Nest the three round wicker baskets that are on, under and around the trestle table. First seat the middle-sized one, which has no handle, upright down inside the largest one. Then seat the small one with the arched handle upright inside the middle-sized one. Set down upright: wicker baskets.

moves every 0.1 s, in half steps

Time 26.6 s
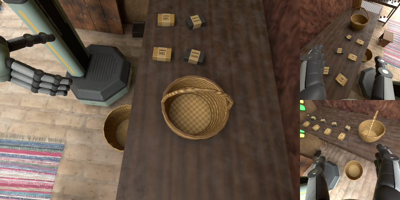C568 R442581310571562533539504408126t500425645i523574647m500574647r477574647e327556324 L519571449522561424404498471126t500576645i523426647m500426647r477426647e458528566

R497498501t500497499i500499500m500499500r500499500 L497498501
Rt500487493i500498500m500498500r500498500
Rt500483489i500486504m500486504r500486504
Rt500484489i500486504m500486504r500486504
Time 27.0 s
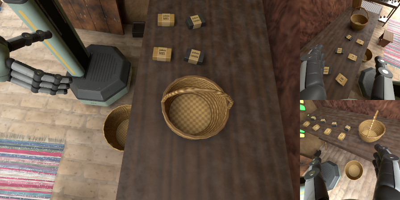C568 R442581310571562533539504408126t500413638i523566649m500566649r477566649e327556324 L519571449522561424404498471126t500576645i523426647m500426647r477426647e458528566

Rt500490493i500486504m500486504r500486504
Rt500495496i500486502m500486502r500486502
Ri500485502m500485502r500485502
Ri500485501m500485501r500485501
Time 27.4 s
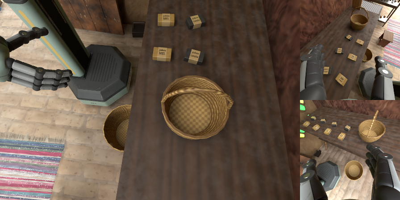C568 R442581310571562533539504408126t500406633i523551652m500551652r477551652e327556324 L519571449522561424404498471126t500576645i523426647m500426647r477426647e458528566

Ri500485501m500485501r500485501
Ri500486500m500486500r500486500
Ri500486499m500486499r500486499
Rt500501501i500486499m500486499r500486499
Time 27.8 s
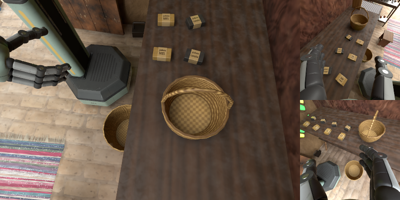C568 R442581310571562533539504408108t500405633i523531652m500531652r477531652e327556324 L519571449522561424404498471126t500576645i523426647m500426647r477426647e458528566

Ri500486498m500486498r500486498
Rt500501501i500486497m500486497r500486497
Rt500499500i500486496m500486496r500486496
Ri500488496m500488496r500488496
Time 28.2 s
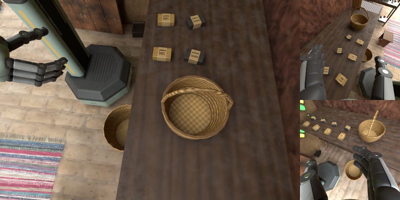C568 R442581310571562533539504408091t500405633i523514649m500514649r477514649e327556324 L519571449522561424404498471126t500576645i523426647m500426647r477426647e458528566

R497496503t500497498
Rt500496497
R497498503
hold
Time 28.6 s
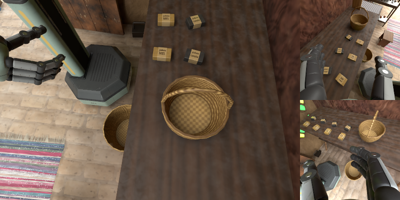C568 R442581310571562533539504408089t500402631i523509647m500509647r477509647e327556324 L519571449522561424404498471126t500576645i523426647m500426647r477426647e458528566

Rt500500499
hold
R497504501 L499504502
R497512501e500514500 L499514502e500516500
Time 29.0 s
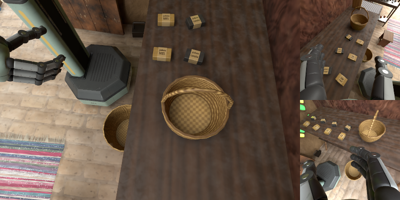C568 R442582310571562533539504408089t500402630i523508647m500508647r477508647e327556325 L519572449522561424404498471126t500576645i523426647m500426647r477426647e458528566

R499522502t500501502e501528498 L497524501e500526500
R499530502t500502502e503536499 L497530503e500534500
R499536502t500500501e500536500 L497536501e500538500
R497546501t500499499e499542502 L497548501e500544500
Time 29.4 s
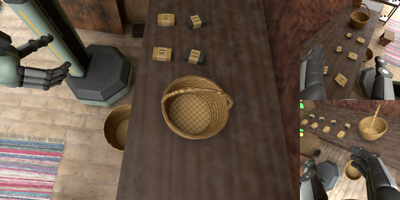C568 R442590310571562533539504408088t500403632i523508647m500508647r477508647e327563325 L519580449522561424404498471126t500576645i523426647m500426647r477426647e458535566

R497550501e499546502 L497550501e502548501
R497544501t500499499e500544500 L497544501e502544501
R497538501t500499499e500538500 L499538502e500538500
R497540501t500499499e500540500 L499538502e500540500
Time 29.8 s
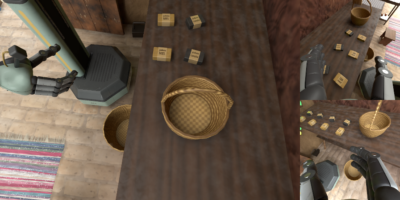C568 R442599310571562533539504408089t500402630i523508647m500508647r477508647e327572325 L519589449522561424404498471126t500576645i523426647m500426647r477426647e458545566

R497540501e500542500 L497540501e500542500
R499540502e501542498 L497540501e500542500
R499540502e501544498 L499540502e500544500
R497542501e501544498 L499542502e500544500
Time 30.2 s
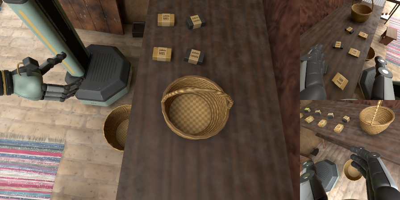C568 R442609310571562533539504408090t500401630i523508647m500508647r477508647e327582325 L519599449522561424404498471126t500576645i523426647m500426647r477426647e458554566

R497544501e500546500 L497544501e500546500
R497544501e500546500 L497544501e500546500
R499544502e500546500 L497546501e500546500
R499544502e500546500 L499544502e500546500
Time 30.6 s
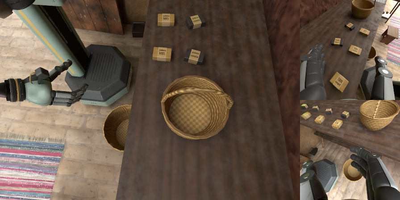C568 R442620310571562533539504408090t500401630i523508647m500508647r477508647e327592325 L519610449522561424404498471126t500576645i523426647m500426647r477426647e458564566

R497542501e501546498 L499542502e500546500
R497542501e500544500 L497542501e500544500
R497544501e500544500 L497546501e500546500
R499542502e500544500 L497542501e500544500
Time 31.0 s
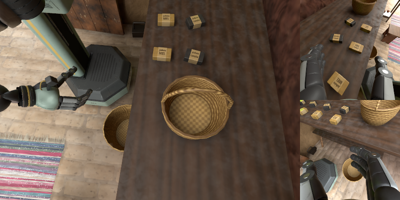C568 R442628310571562533539504408090t500401630i523508647m500508647r477508647e327602325 L519618449522561424404498471126t500576645i523426647m500426647r477426647e458574566

R499544502e501546498 L499544502e500546500
R497542501e501546498 L497542501e500546500
R497542501e500546500 L497542501e500544500
R497540501e501544498 L497540501e500544500
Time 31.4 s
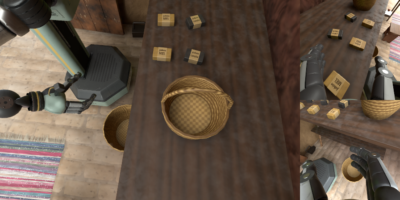C568 R442638310571562533539504408090t500401630i523508647m500508647r477508647e327612325 L519628449522561424404498471126t500576645i523426647m500426647r477426647e458584566

R499532502e503542497 L499532502e500540500
R499522502e503532497 L499524502e500530500
R497514501e501518498 L497514501e500518500
R497506501
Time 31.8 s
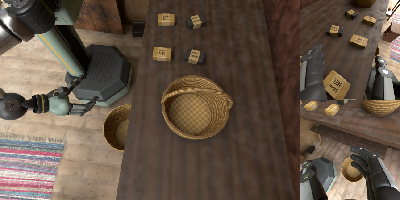C568 R442644310571562533539504408090t500401630i523508647m500508647r477508647e327619324 L519634449522561424404498471126t500576645i523426647m500426647r477426647e458591566

hold
hold
hold
L499500502
R498498499497498501500
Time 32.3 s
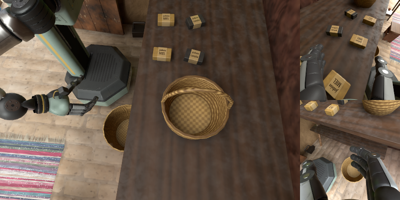C568 R442644310571562533539504408090t500401630i523508647m500508647r477508647e327619324 L519634449522561424404498471126t500576645i523426647m500426647r477426647e458591566

R494494492488490504500
R492488487479482512500
R491484489470472519500
R491484495467466522500
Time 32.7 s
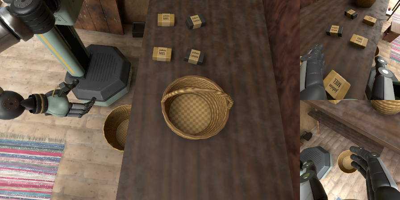C568 R440642307559575531554493416090t500401630i523508647m500508647r477508647e332609319 L519634449522561424404498471126t500576645i523426647m500426647r477426647e458591566

R495490509468464525500e546408471
R498498518469464528500e546394482
R499510527471464528500e550396490
R502522530474466527500e556408492
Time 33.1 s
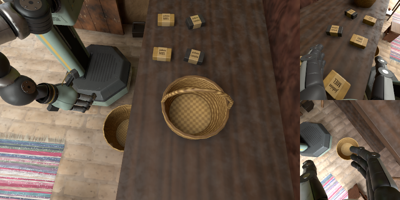C568 R439643312533591525576490436090t500401630i523508647m500508647r477508647e342588315 L519634449522561424404498471126t500576645i523426647m500426647r477426647e458591566

R503536533474464527500e562418492
R503546535476464526500e568428494
R504556537480462523500e574436494
R506566538481460519500e580460483
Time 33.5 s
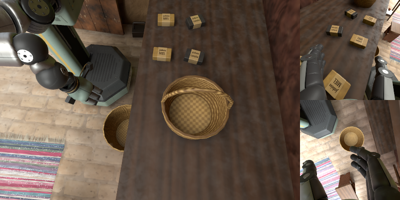C568 R440653318512598516591496458090t500401630i523508647m500508647r477508647e357572314 L519634449522561424404498471126t500576645i523426647m500426647r477426647e458591566

R510578539485458514500e583496469
R515586543489456509500
R519592549494458504500
R524592553499460497500
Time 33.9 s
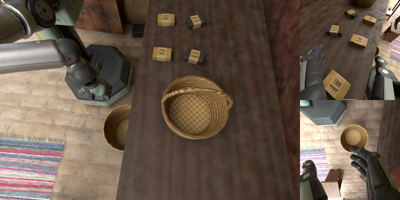C568 R444675329500600509600501493090t500401630i523508647m500508647r477508647e375576305 L519634449522561424404498471126t500576645i523426647m500426647r477426647e458591566

R530590555505464491500
R535586559509468486500
R541582560513474481500
R547580561514478477500
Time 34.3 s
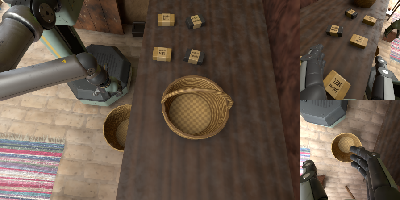C568 R452692340506599516599492514090t500401630i523508647m500508647r477508647e385596297 L519634449522561424404498471126t500576645i523426647m500426647r477426647e458591566

R554574559514482473500
R560572561514486471500
R565566556515492469500
R572562554514496467500
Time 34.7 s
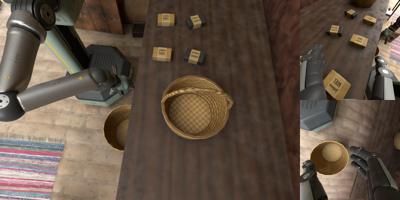C568 R467710354526592529592467522090t500401630i523508647m500508647r477508647e388617296 L519634449522561424404498471126t500576645i523426647m500426647r477426647e458591566

R580556549512500464500
R588552545510502463500
R592544540506506464500
R595538537506510464500
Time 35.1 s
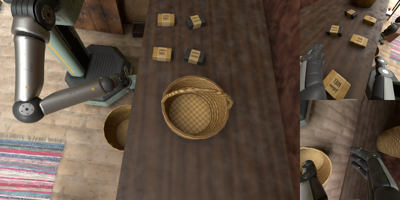C568 R484720363546582534582446518090t500401630i523508647m500508647r477508647e390639300 L519634449522561424404498471126t500576645i523426647m500426647r477426647e458591566

R602530535504512463500
R605520534502514465500
R607508535499516466500
R607498533498516468500
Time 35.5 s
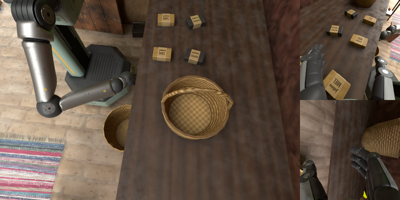C568 R510725372570565528566425509090t500401630i523508647m500508647r477508647e393661311 L519634449522561424404498471126t500576645i523426647m500426647r477426647e458591566

R607486535498516468500
R605472534498516468500
R600462534498516470500e552554564
R598452534497516472500
